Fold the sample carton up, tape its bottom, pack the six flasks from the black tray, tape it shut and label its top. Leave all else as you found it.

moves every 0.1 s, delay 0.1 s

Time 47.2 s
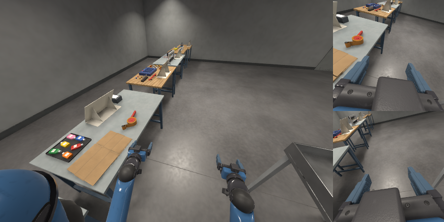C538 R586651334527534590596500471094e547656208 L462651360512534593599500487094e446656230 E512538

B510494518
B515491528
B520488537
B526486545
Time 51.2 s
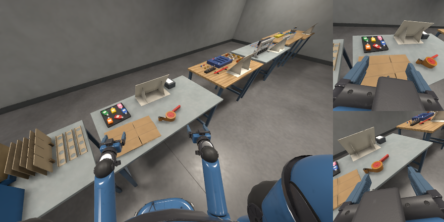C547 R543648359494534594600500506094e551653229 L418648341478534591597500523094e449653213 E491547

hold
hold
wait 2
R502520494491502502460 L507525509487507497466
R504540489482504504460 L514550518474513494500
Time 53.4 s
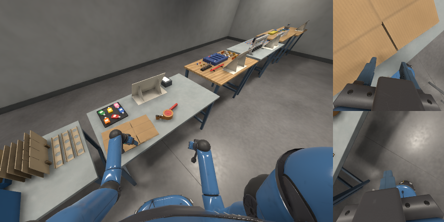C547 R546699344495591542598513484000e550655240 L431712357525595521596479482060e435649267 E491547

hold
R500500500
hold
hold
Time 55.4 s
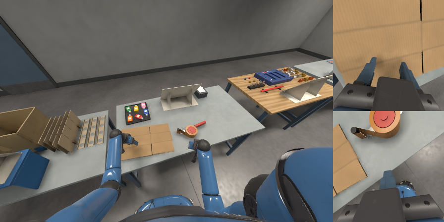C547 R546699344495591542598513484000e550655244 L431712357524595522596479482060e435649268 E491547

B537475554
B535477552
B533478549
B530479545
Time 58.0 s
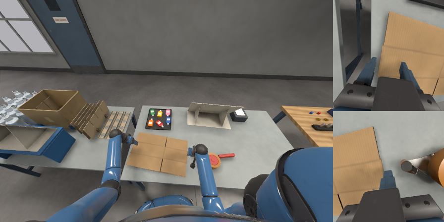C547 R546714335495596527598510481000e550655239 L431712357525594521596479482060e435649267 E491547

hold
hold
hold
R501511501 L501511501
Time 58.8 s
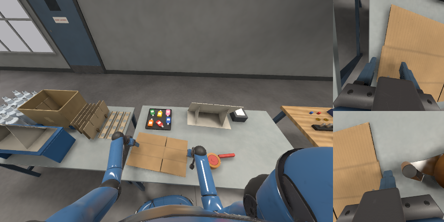C547 R546724336495596527598510481000e550655241 L433722357525595521596479482060e435649268 E491547

R493504500 L507504498
R492500501 L507500497
R492499502 L508499498
R492499502 L508499499
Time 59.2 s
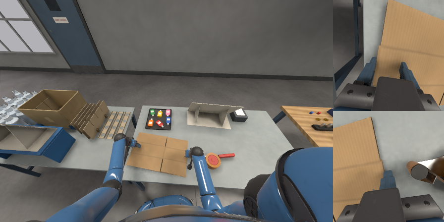C547 R543725336496596527598509481000e550655242 L435723357524595522596480483062e437649268 E491547

R490499502 L509498498
R488499503 L508490497
R486499503 L506479498
R485499504 L505471498
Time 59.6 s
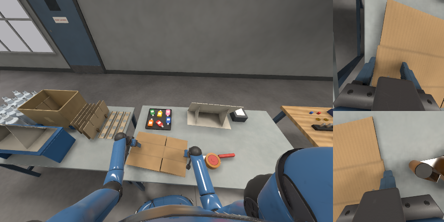C547 R541725336498596527598507481000e551655242 L434717357521595523597482483064e437650266 E491547

R484499504 L505466498499501496506
R483498505 L507464498
R481498505501500504500 L508464498
R474498506501499508500 L504465498
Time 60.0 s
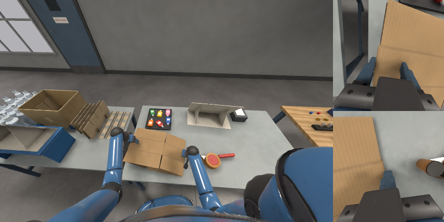C547 R536725338497596527598508481000e551655244 L434701357522595523597481482062e437650265 E491547

R467497507502499512500 L500466499
R465496508503500515500 L503468499
R467497507504500518500 L510471498
R471497506504500519500 L517476497
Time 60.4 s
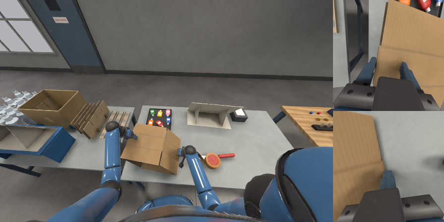C547 R523725340479593530595527482000e551655245 L435686357524594522596479482062e437649267 E491547

R474496506504500519500 L523481495
R478496506504500519500 L529488494
R487494504504500517500 L530495495
R509480500502500511500 L519501496
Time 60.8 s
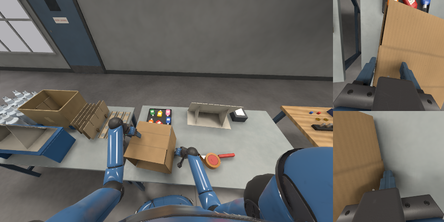C547 R515724342456583534584551484000e550655245 L446678355525594522596479482062e439649267 E491547

R531465496 L509504498
R540458493 L514503498
R541456492 L524500495
R538453492 L529500494
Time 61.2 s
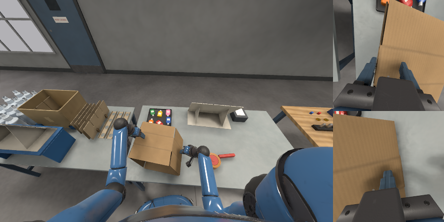C547 R531707339453581535582554484000e548655239 L454679353525594521596479482060e442650265 E491547

R534450493 L529502494
R530448495 L528505495
R525451496 L528508495
R514469497 L527511495
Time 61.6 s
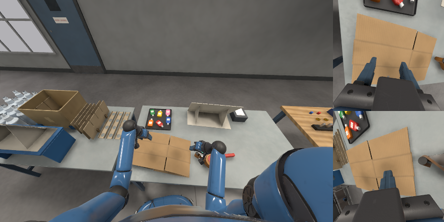C547 R544685336453581535582555484000e546655242 L466681351525594522596479482060e445651263 E491547

L526512495
R501498500 L525513495500500500500
L522514496
L513509497
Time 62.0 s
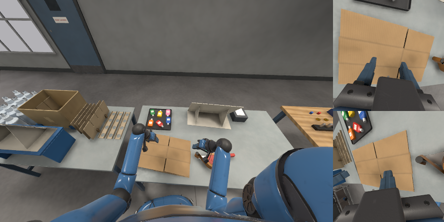C547 R545683336453581535582554484000e547655243 L477687349524595522596479482060e448652260 E491547

L504503499
L500500500
hold
L502503499499500501480
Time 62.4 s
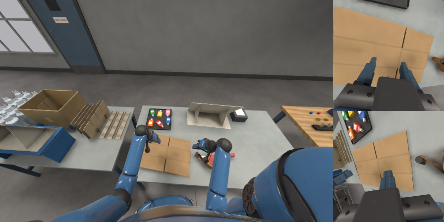C547 R545683336453581535582554484000e547655243 L478688349525595522596479482060e448652260 E491547

L514522495494500507500
L528541491488501513500
L534549490486502516500
L531545491487502515500
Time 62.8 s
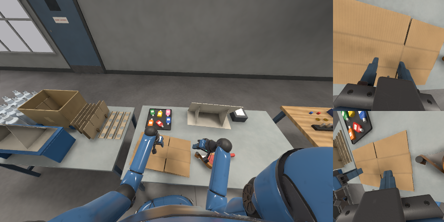C547 R545682336453581535582554484000e547655243 L488704346508599507598493483040e455649267 E491547

R500500500 L519527494492501509500
L506508497498500503500
hold
hold
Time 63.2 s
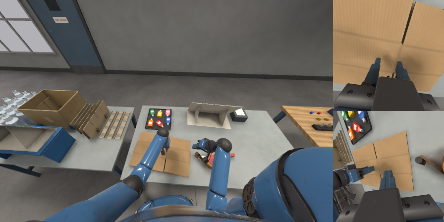C547 R545683336453581535582554484000e546655243 L493711344500600500598500482040e460646271 E491547

hold
hold
L501500501
L501500501
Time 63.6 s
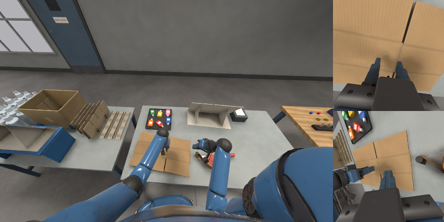C547 R545683336453581535582554484000e546655243 L493711344500600500598500482040e460646271 E491547

L500500501
hold
hold
hold
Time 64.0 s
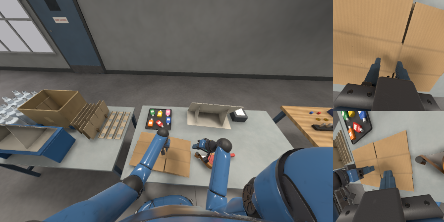C547 R545682336453581535582554484000e547655243 L493711344500600500598500482040e460646272 E491547

L500509500
L500517500
L499520500
L499520500
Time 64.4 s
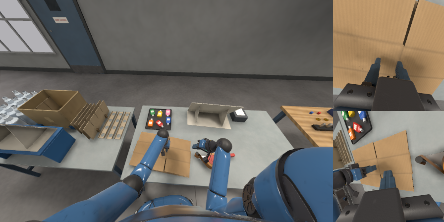C547 R545683336453581535582554484000e547655243 L493717344500600500598500482040e460645272 E491547

L500520499
L500518499
L500511500
L497506500
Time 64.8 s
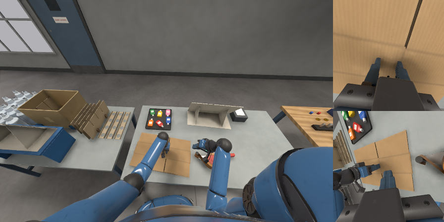C547 R545682336453581535582554484000e547655243 L493723345500600500598500482040e461645274 E491547

L481506503
L462506506
L453506507
L452506507
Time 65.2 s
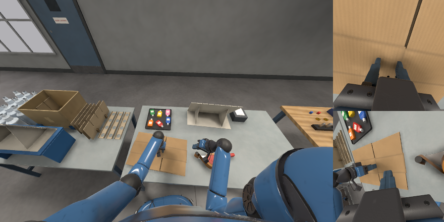C547 R545683336453581535582555484000e546655243 L480723347501600500598500482040e455646273 E491547

L452506506
L455506505
L471506503
L489504500
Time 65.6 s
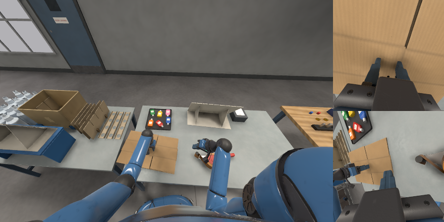C547 R545682336453581535582555484000e546655243 L464723350501600500598500482039e450647274 E491547

L497493498
L498479498
L499469500
L500470500
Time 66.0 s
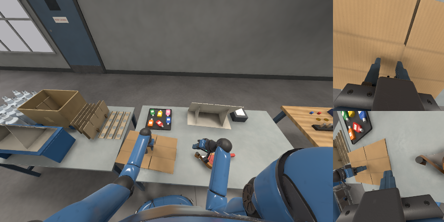C547 R545682336453581535582554484000e547655242 L464715349500600500598500482040e450648271 E491547

L500482499
L500494500
hold
hold
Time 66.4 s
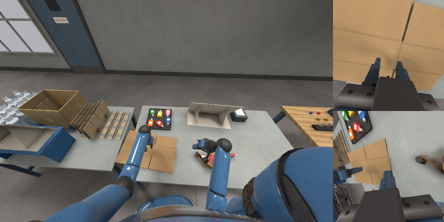C547 R545682336453581535582554484000e546655243 L463711350500600500598500482040e449648271 E491547

L500499500
R500494500e500495499 L500494499e500495500
R500487499e500487499 L500487499e500487500
R500482499e500481499 L500482500e500481501
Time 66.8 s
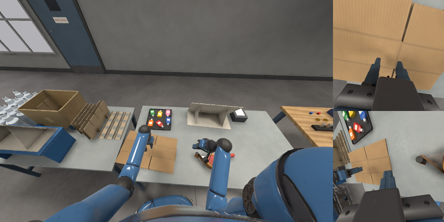C547 R545682336453581535582554484000e547655243 L463710349500600500598500482040e450648271 E491547

R500483500e500482499 L500483500e500482501
R500489500e500488499 L500489500e500488501
hold
hold
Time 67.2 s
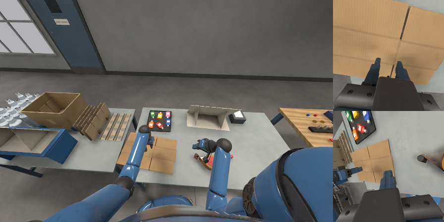C547 R545683336453581535582554484000e547655243 L463711350500600500598500482040e450648271 E491547

hold
hold
hold
B499502498
B498509490
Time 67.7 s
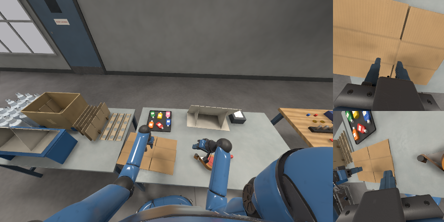C547 R545683336453581535582555484000e546655242 L463711349500600500598500482040e449648271 E491547

B495520479
B493531468
B491539459
B490544454
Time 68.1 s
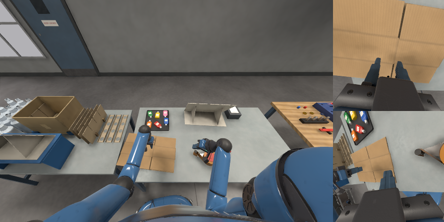C547 R545683336453581535582555484000e546655242 L463711349500600500598500482040e449648270 E491547

B490546451
B491545452
R501501502500500500500 B491542455
B492534463
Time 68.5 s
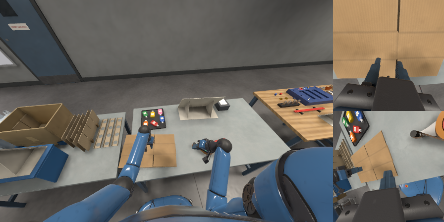C547 R545682336453581535582554484000e547655243 L464711350500600500598500482040e450648271 E491547

B494525472
B497515484
hold
hold
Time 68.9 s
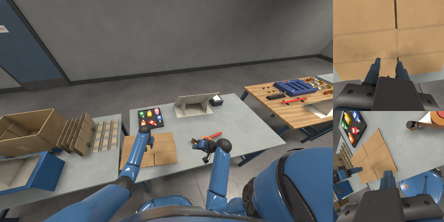C547 R546682336453581535583554484000e548655243 L464711350501600500598500482040e451648272 E491547

hold
hold
hold
hold
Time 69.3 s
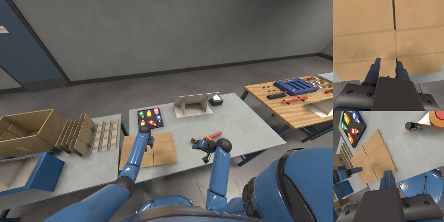C547 R545683336453581535582555484000e546655242 L463711349500600500598500482040e449648271 E491547

R490516510497496495500 L477503499500497498520
R482533521494491489500 L456507500500493495500
R478538525493489487500 L448510500500492494500
R478538526493490488500 L448509501500493495500
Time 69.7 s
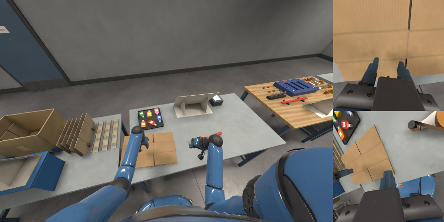C547 R539694343461589524590542490000e549656251 L448713349506600500599494490060e443649270 E491547

R479537525493490488500 L448509500500493495500
R480536524493490487500 L449508499500492495500
R479536523493490487500 L449508498500492495500
R480535523493490488500 L449508499500492495500
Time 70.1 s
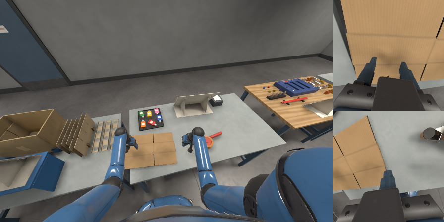C547 R529711354476597509597524501000e549654269 L425717349514599501599486502060e435647271 E491547

R481534523494491489500 L449508500499492495500
R483529521495492490500 L452507501500493495500
R490516512497495494500 L470504500
L490501499500499500500
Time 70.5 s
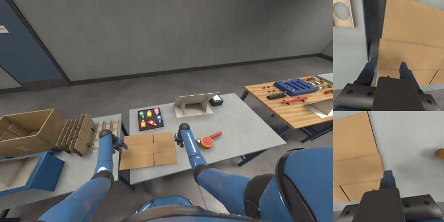C547 R523723362489599498599511511000e544648286 L407721349522598503597478511060e425643276 E491547

hold
R502499498
R501500500500500500500
hold
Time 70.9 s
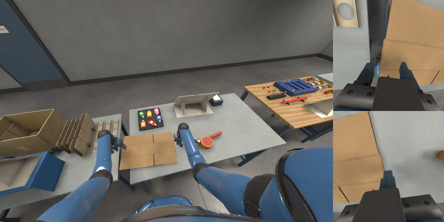C547 R522723363489599499599511511000e543648287 L406720349521598503597479511060e424643277 E491547

R500507501 L501507501
R502518500 L503518500
R502524499500500499500 L505524499
R499525499 L506524499
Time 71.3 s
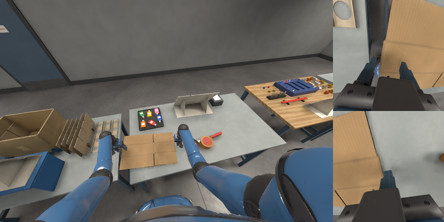C547 R523730362490600498599510511000e543647288 L408727349521598502597479511060e425642278 E491547

R495518499 L506517500
R493507499 L507507501
R492501499 L508501501
R491502498 L508500501
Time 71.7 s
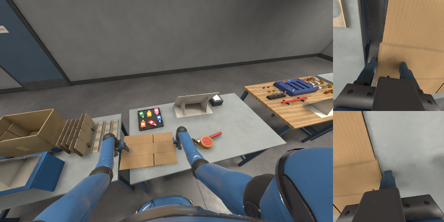C547 R521734363491600499599509511000e541646290 L411732349521598503597479511060e425641280 E491547

R490502498 L507500501
R489502498 L508501501
R489502498 L510498501
L510493501
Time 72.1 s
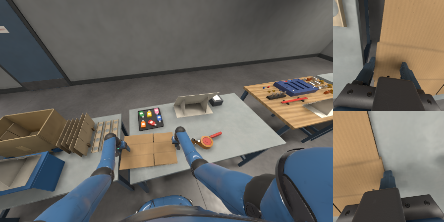C547 R520734363493600499599507511000e541646291 L411731350518598503598482512064e427642279 E491547

L511489501
L511488500
R491502498 L512485500500500496506
R492501498 L514478501
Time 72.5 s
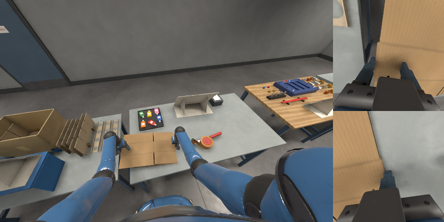C547 R519734363493600499599507511000e540646291 L412724350517599502598483512064e428644277 E491547

R493501498 L515474501
L517473501
L518473501
R491500498 L518474501
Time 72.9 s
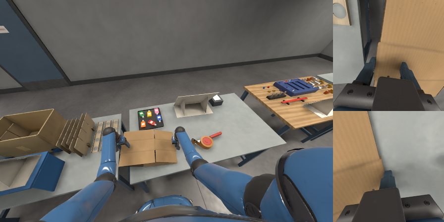C547 R519734362492600499599508511000e540646291 L416711350518598503598482512062e430646274 E491547

R491500499499499506500 L518475501
R491499499499499510500 L519476501
R491499499498500513500 L521478502
R491499499498500514500 L524480503
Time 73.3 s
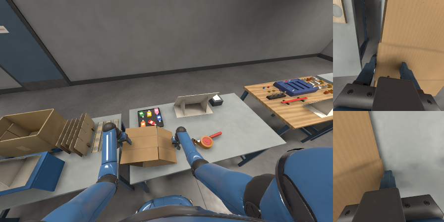C547 R517734362482598498598518511000e542646291 L423699351520598503597480512062e433646273 E491547

R492499499499499512500 L520486502
L511495501
hold
hold
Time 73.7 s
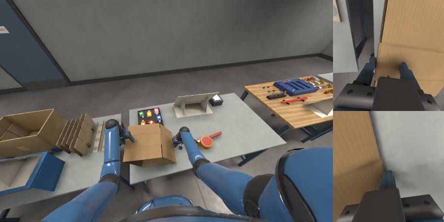C547 R516734362473596497596527511000e543646291 L427695352520598503597480511062e434646273 E491547

R492499500499500508500 L514495501
R490498499498500514500 L527487503
R489496499498499516500 L534488503
R490493499498499518500 L535492503
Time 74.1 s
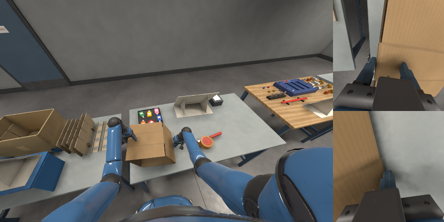C547 R514733362459591495591541510000e545646293 L436689353520598503597479511062e437646274 E491547

R491485500498500521500 L534497503
R493479500498500522500 L532502503
R498476501497499523500 L531507503
R504475502497499524500 L531511503
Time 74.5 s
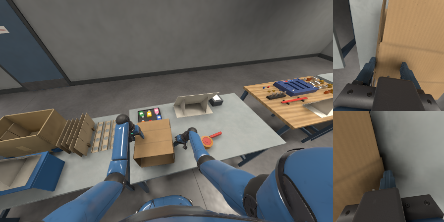C547 R513726362433574492574567508000e550644297 L451685355524597503597476511063e441646276 E491547

R510477504498500522500 L530516504
R514479505498500520500 L528519504
R511485503498500514500 L521510504500500501514
R504493501499500506500 L508506501
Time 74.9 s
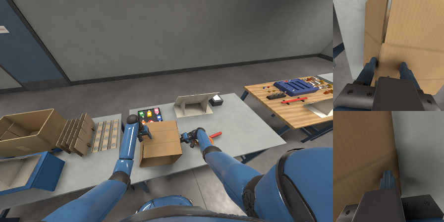C547 R517717362415552490552585506000e558637306 L463689355521598502597479511061e445646276 E491547

R500498499
hold
L498502500500500500503
L500501501500500500487
